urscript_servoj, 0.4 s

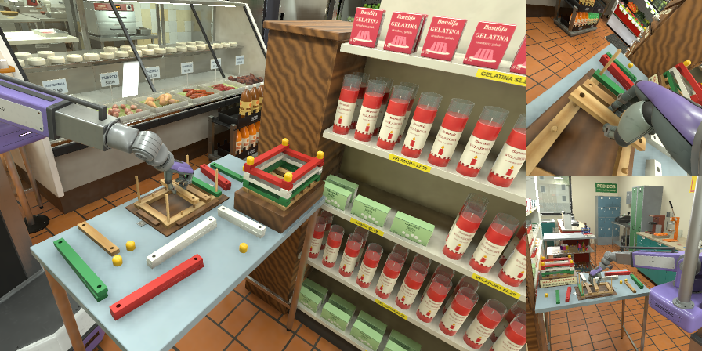R joints -14 80 119 36 -65 -74, 637 252 60, 0 1 -100, 24 97 1, 19, tips 15 29 122, 24 64 123, 6 63 123, -8 28 65, -17 31 56. Torso joints 704. Base. Camera 1197 -479 656, -29 81 -50, 92 39 9
servoj([-0.2373, 1.3963, 0.119, 0.6330, -1.1415, -1.2867])
rq_move(203)
set_thumb([0.015, 0.029, 0.122])
set_index([0.024, 0.064, 0.123])
set_middle([0.006, 0.063, 0.123])
set_ring([-0.008, 0.028, 0.065])
set_little([-0.017, 0.031, 0.056])
set_torso([0.704])
set_base([0.000, 0.000, 0.0000])

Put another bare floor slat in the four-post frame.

servoj([-0.2382, 1.3873, 0.122, 0.6335, -1.1461, -1.3189])
rq_move(243)
set_thumb([0.017, 0.047, 0.116])
set_index([0.023, 0.056, 0.121])
set_middle([0.005, 0.053, 0.119])
set_ring([-0.008, 0.028, 0.063])
set_little([-0.017, 0.031, 0.058])
set_base([0.000, 0.000, -0.0002])
